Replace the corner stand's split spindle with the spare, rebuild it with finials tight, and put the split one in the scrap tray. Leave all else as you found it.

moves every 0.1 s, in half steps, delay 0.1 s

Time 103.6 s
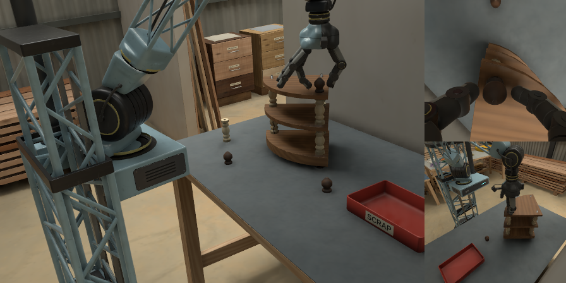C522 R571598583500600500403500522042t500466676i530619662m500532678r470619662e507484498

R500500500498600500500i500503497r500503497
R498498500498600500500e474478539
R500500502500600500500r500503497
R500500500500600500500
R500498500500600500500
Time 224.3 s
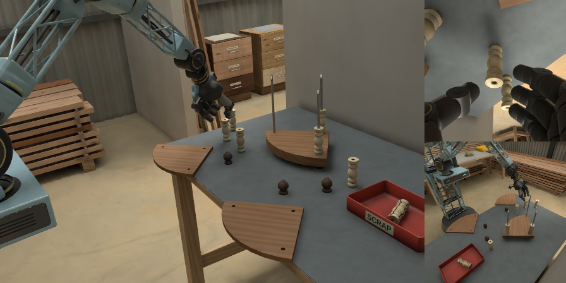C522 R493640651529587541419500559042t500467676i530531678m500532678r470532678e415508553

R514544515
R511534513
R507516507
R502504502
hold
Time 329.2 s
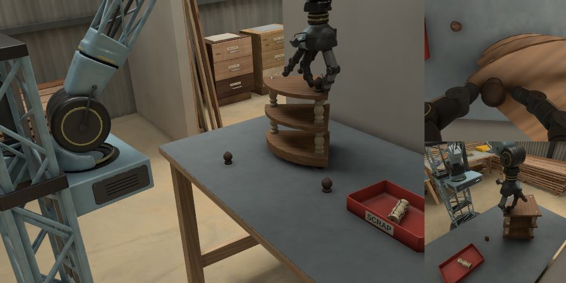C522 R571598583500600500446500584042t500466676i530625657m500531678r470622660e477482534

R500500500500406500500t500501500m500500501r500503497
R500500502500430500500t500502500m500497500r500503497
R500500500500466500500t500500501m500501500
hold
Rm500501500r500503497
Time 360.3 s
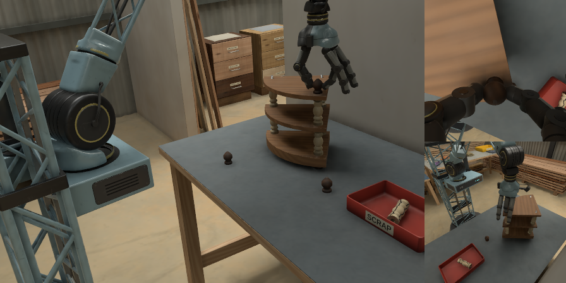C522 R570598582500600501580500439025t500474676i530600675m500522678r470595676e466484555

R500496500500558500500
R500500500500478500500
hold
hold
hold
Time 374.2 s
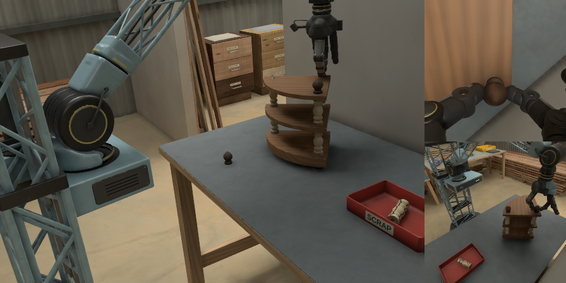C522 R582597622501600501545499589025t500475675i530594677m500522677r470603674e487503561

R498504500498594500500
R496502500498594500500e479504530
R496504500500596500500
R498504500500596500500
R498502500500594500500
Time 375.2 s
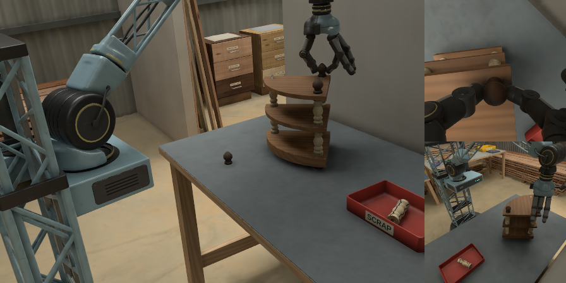C522 R582597622501600501585500447025t500475675i530594677m500522677r470603674e480505572

R498504500500596502500
R498504502500594500500
R498502502500594500500
R498502502500594500500e485516530
R498504500500596500500
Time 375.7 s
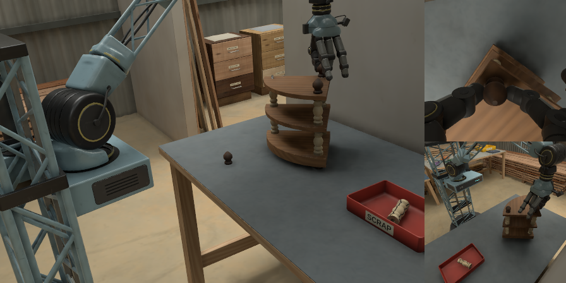C522 R582597622501600501518501402025t500475675i530594677m500522677r470603674e477508578

R498504500500594500500
R500502500500594502500
R500502500500594502500
R500504500500596500500
R500502500500596500500t500517494m500473489
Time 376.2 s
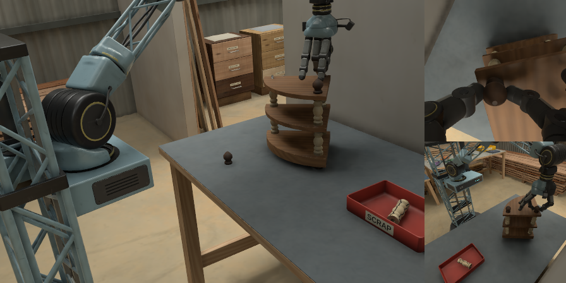C522 R582597622500600501440501420025t500474675i530594677m500522677r470603674e474512584

R500502500500572500500t500508498m500487496r500503499
R500504500500536500500t500501500m500500501r500501500
Rt500499500m500501500
R500504500
R500502500500476502500t500499499m500500499
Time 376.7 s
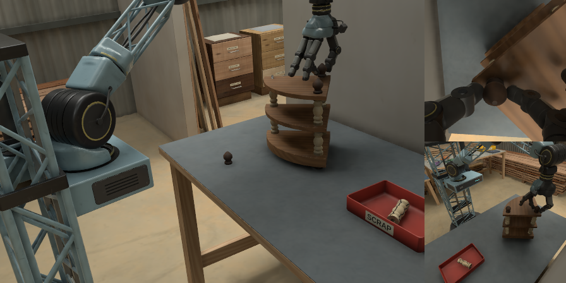C522 R582598622500600501413501452028t500473676i530594677m500524678r470603673e473514587

R498500500500440500500t500499500i500504498m500502500r500503498
R500500498500414500500t500495500i500509496m500506500r500507496
R500498498500406500500t500493500i500517491m500508500r500512492e506486483
R500498498500408500500i500518489m500506500r500517488
R500498500500406500500t500497500i500515490m500502500r500512491
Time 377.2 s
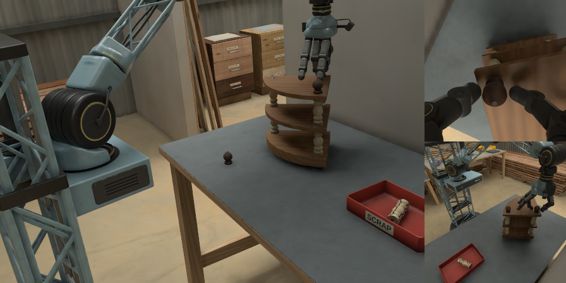C522 R582598622500600500454500411040t500468676i530607671m500531678r470610669e474512584

R500498500502404500500i500512490r500506495
R502500500502404500500i500510492r500505496
R500500500500404500500i500507494r500505496
R498500500500404500500r500508493
R500500500500404500500r500505496
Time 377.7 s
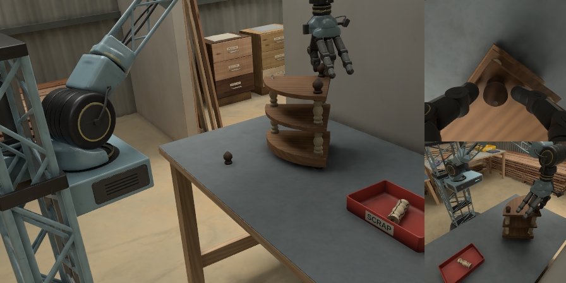C522 R582598622500600501527501404043t500466676i530623658m500532678r470619662e477508578

R502500498500404500500r500504497
R500498498500404500500
R498498500502404500500e510492481
R500498500502404500500
R500500500500404500500
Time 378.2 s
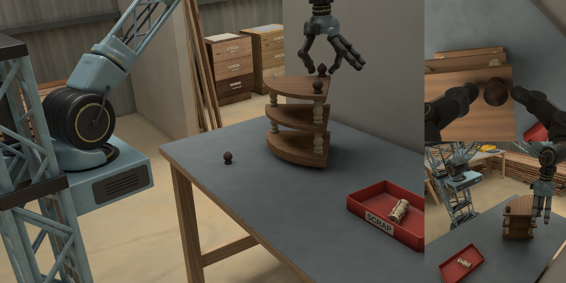C522 R582597622500600501593500464043t500466676i530624657m500531678r470624658e480506572

R500500500500404500500
R500500500500404500500
R500498500500402500500
R500500500500402500500
R500500500500404502500
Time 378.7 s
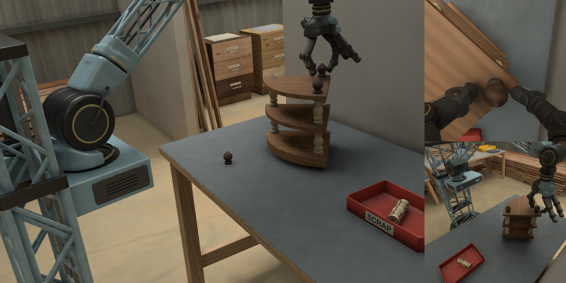C522 R582597623500600500588499547043t500466676i530624657m500531678r470624658e484504567

R500500500500404502500
R500500498500404500500
R500500498502404500500
R500500500502404500500
R502500500500404500500
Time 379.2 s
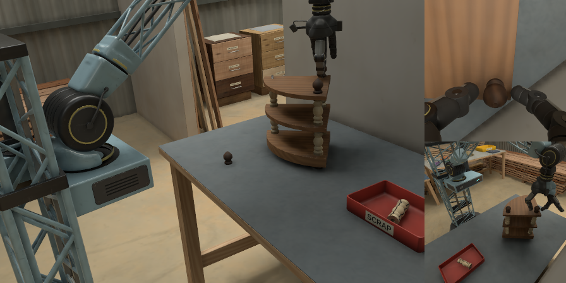C522 R582597622500600501524499597043t500466676i530624657m500531678r470624658e488503561

R500500500500404500500
R498498500500404500500
R500500498500404500500e512500483
R500500500500404500500
R500500500500404500500
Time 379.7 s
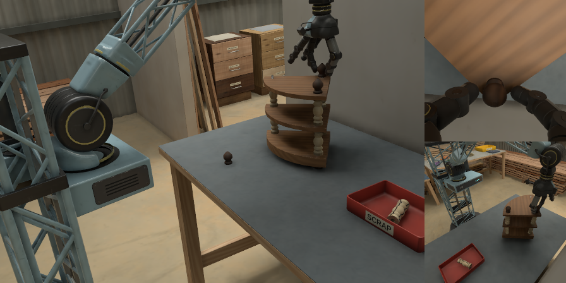C522 R582597622500600500443500582043t500466676i530624657m500531678r470624658e492503555

R500500500502404500500t500502500m500499500
R500500498502404500500t500503499i500499501m500496499r500500499
R500500500500406500500t500500501i500501500m500500501r500501499
R500500500500434500500t500502500m500497500
R500500500500470500500t500507499i500496503m500490498r500500499
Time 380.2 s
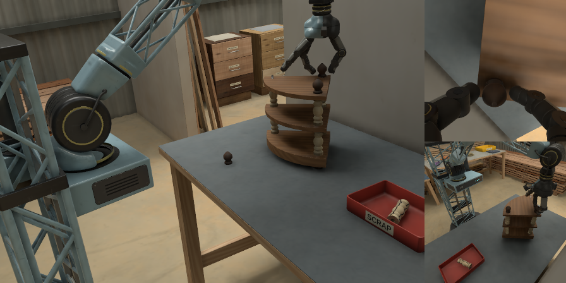C522 R582597622500600501401500514040t500467676i530625657m500530678r470621660e496504549

R500498500500494500500t500501500i500499500m500500499r500504497
Ri500502498m500503500r500504496
Ri500505496r500503497
R500498500t500502500i500505495m500498501r500503497
R500494500t500504500m500495501
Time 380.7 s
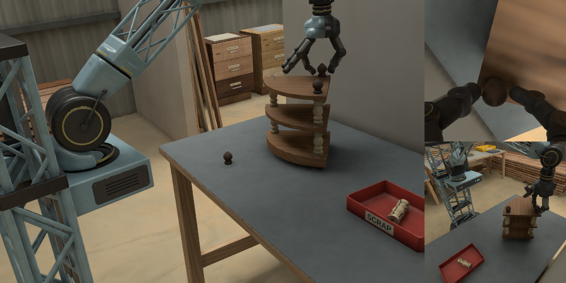C522 R582597622500600500400500507037t500469676i530622659m500529677r470620661e496505549

R500492500i500502498m500496500
Rt500504500m500495500
Rt500504500m500495500
Rt500502499i500499501m500496499
R500500500500514500500t500507498i500494505m500489496r500500499
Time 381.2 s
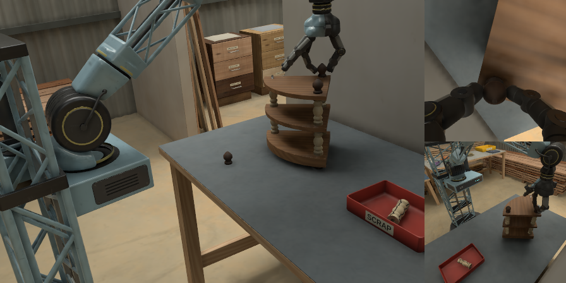C522 R582596622500600501400500508028t500472676i530625657m500524678r470621661e496504549

R500500500500548500500t500512496i500493506m500481493r500496503
R500500500500580500500t500513496i500492506m500481493r500493505
R500498500500596500500t500514496i500492506m500480493r500494504
R500498500500598500500i500492506r500497502
R500500500500598500500i500492505r500500499
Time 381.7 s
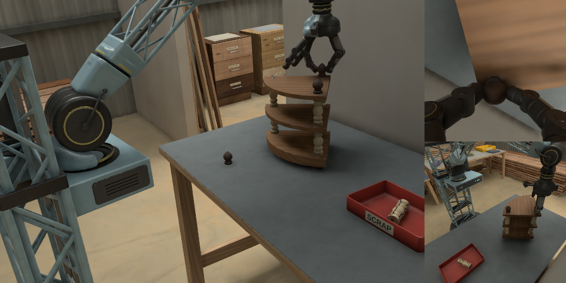C522 R582596623500600501414500551025t500474676i530616664m500522678r470609669e494504552

R498500500500596500500i500492505r500502499
R498500500500596500500i500492505
R498500500500596500500i500492505r500503498
R500500500498598500500i500492505
R498500500498598500500i500492504
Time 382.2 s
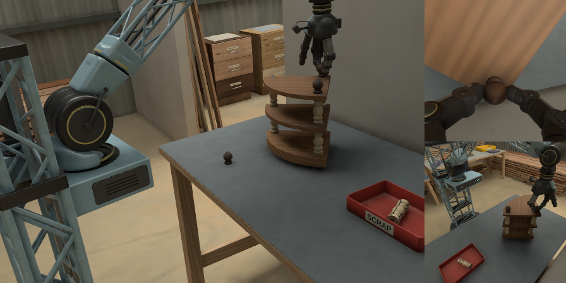C522 R582596623500600501490499600025t500474676i530603672m500522678r470606671e490503557

R498500500500596500500e479500528
R498500500500596500500
R498500500500596500500i500497501
R498500500500596500500
R498500500500596500500
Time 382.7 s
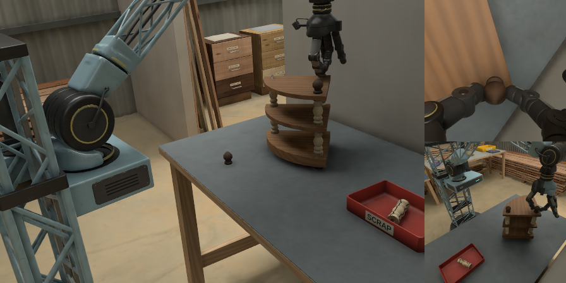C522 R582597622500600501568499573025t500474676i530595676m500523678r470605672e486503563

R498500500500598500500
R498500500500598500500
R498500500500596500500
R500500502500596500500
R500500502500596500500
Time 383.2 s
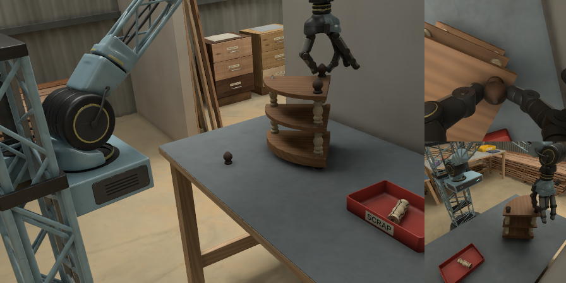C522 R582597622501600501600499498025t500474676i530594676m500523678r470605672e482504569

R498500500500598500500
R498500500500598500500
R498500500500596500500
R500500502500596500500
R500500500500596500500e487516529
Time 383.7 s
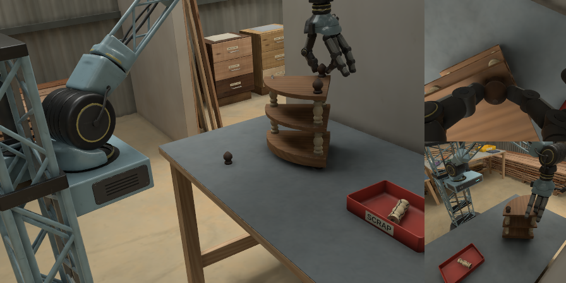C522 R582597622501600500564500423025t500474676i530594676m500523678r470605672e479506574

R500500500500598500500
R498500500500598500500
R500500500500596500500
R500500500500596500500
R500500500500594500500
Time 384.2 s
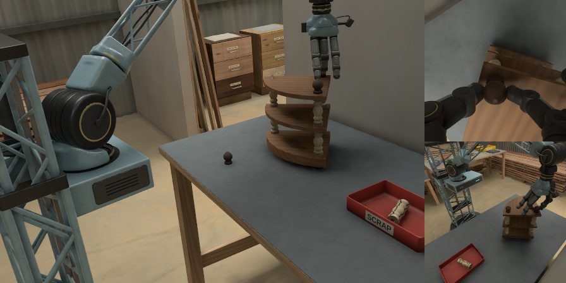C522 R582597622500600500493500400025t500475676i530594676m500523678r470605672e476510581

R500500500500594500500
R500500500500592500500
R500500500500592500500
R498500500500574500500t500506498m500489497r500502499
R500500500500540500500t500501500m500499500r500501500
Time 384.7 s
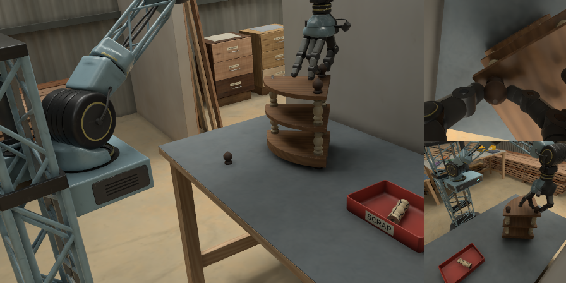C522 R582597622500600500418500443025t500474676i530594676m500523678r470605672e474513586

R500500500t500499500m500501500
hold
R500500500500480500500t500499500m500501500
R500500500502446500500i500502499m500501500r500501499e503492492
R500500498502418500500t500495500i500504498m500505500r500503498
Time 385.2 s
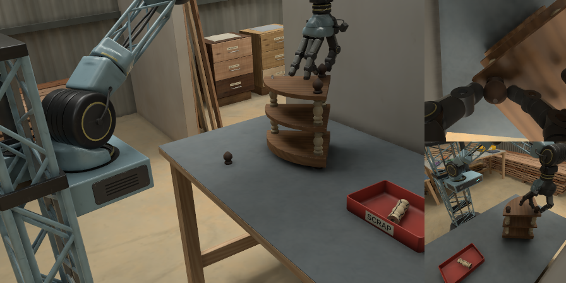C522 R582597623500600500417500444030t500472676i530594676m500525678r470605673e473514586

R500500498500406500500t500492499i500515492m500508499r500511492
R500498500500406500500t500492499i500520488m500506499r500511492
R500498500500406500500t500497500i500520488m500503500r500516488
R500498498500406500500i500516489r500514489
R500500500500404500500i500510492r500510492
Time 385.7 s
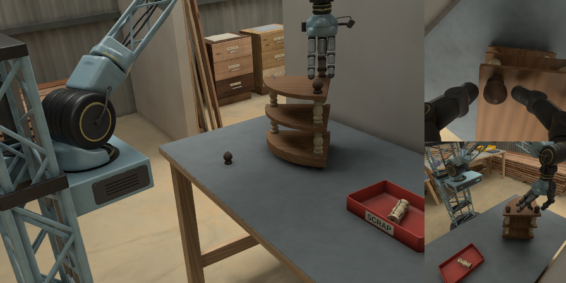C522 R582597622500600500483500401044t500465676i530617663m500532678r470613667e475511582

R500500500500404500500m500499500r500506495
R500500500502404500500i500503497r500505496
R500498500502404500500i500505496
R500498500500402500500r500505496e510492483
R500498500500402500500r500505495
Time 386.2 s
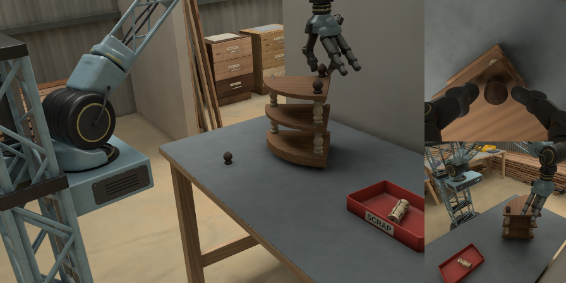C522 R582597623500600501562500422043t500466676i530623659m500532678r470620661e478507576

R498500500500404500500i500501499
R500500498500404500500r500504496
R502500498500404500500
R500500502500404500500
R500498500500404500500
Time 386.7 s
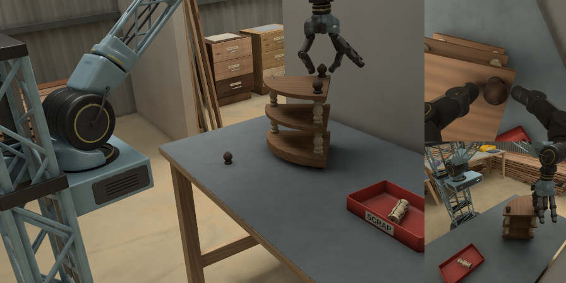C522 R582597623500600500599500487043t500466676i530625657m500532678r470621660e481505570

R500498500502404500500r500505496
R500500500502404502500
R500500498500404502500r500503497
R500500500500404500500
R500500500500404500500
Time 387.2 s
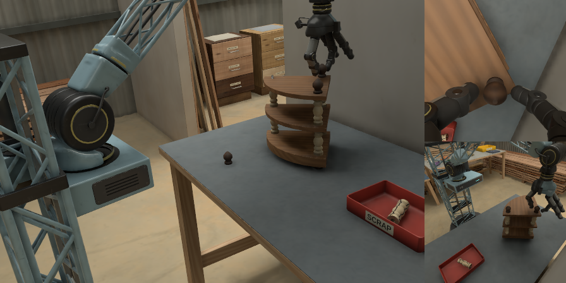C522 R582597622500600501570500572043t500466676i530625657m500532678r470625657e486504564

R500500498500404500500
R500500500500402500500e510498483
R500500500502404500500
R498500500502404500500
R500500498500404500500
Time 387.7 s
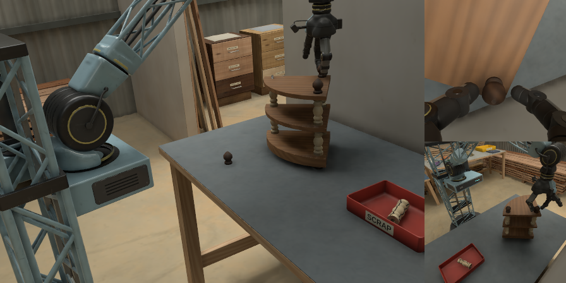C522 R582596623500600501501499600043t500466676i530625657m500532678r470625657e489503559

R500498500500404500500
R500500500500404500500
R500500500500404500500
R500500498500404500500
R500500500500404500500t500504499i500499501m500494499r500498502
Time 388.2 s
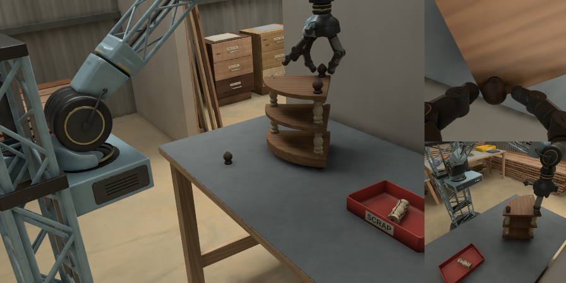C522 R582596622500600501420500560043t500466676i530625657m500532678r470625657e493503553

R500500500502404500500t500502500i500500499m500498500r500500501
R502500500502430500500t500504499i500499501m500494499r500498502
R500498500500466500500t500500501i500501499m500502500r500500499
Rt500499500m500502500
Rr500503497
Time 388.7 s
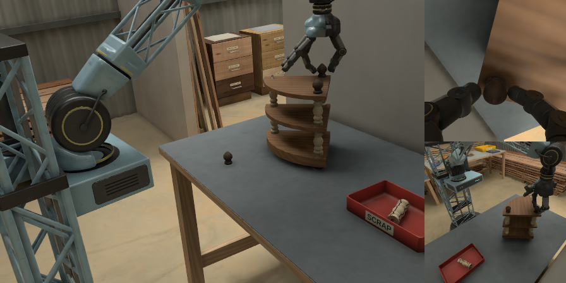C522 R582596622500600501400500507036t500469676i530624657m500528678r470622660e497504548

hold
Rt500503500m500498500r500504496
R500502500t500506500m500494500
R500502498t500505500m500491500
Rt500505500m500496500
Rt500501500m500496500
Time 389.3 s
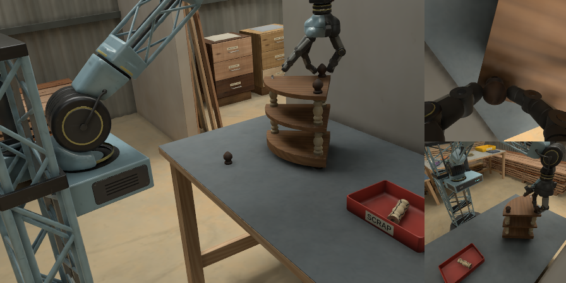C522 R582597622500600501400500508029t500472676i530625657m500524678r470619662e496505549

Rt500503499i500499501m500495498r500505496
R500500500500512500500t500508497i500493506m500487495r500501499
R500500500500546500500t500513495m500480492r500497503
R500498500500578500500i500493506m500481493r500493506
R500498500500594500500t500513496i500492506r500493506
R500498500500596500500i500492506m500481493r500493505
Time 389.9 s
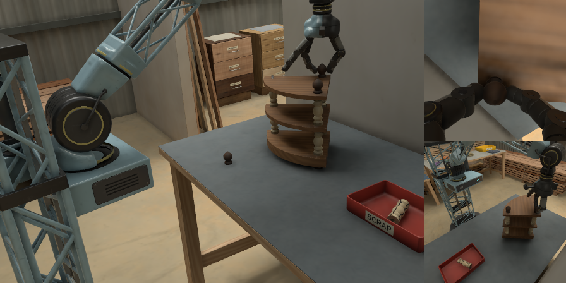C522 R582597622500600501406500535026t500474675i530618662m500523677r470617664e495504550

R500498500500596500500i500492506r500495504
R498498500500598500500i500492505r500495503
R500498500498598500500i500492505r500497502
R500498500498596500500e477498530
R500498500500596500500i500494503
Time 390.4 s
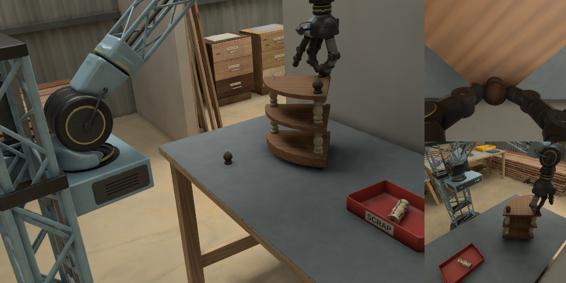C522 R582597622500600501465499593026t500474675i530606671m500523677r470605672e491503556

R498498498500596498500
R500498498500598500500
R500498500498598500500i500496502
R500498500500596500500
R498498500500596500500t500512496i500496502
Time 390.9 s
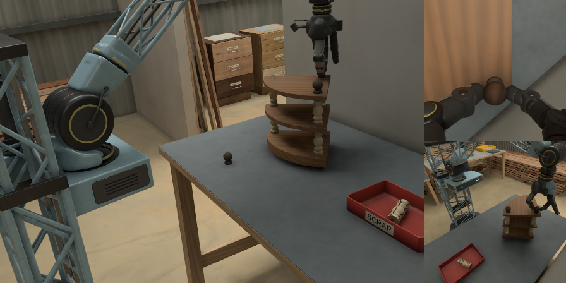C522 R582597622500600501547499588026t500474675i530600674m500523677r470605673e487503562

R498498498500596500500
R500500500498598500500
R500498500500598500500
R500498500500596500500
R498498498500596500500
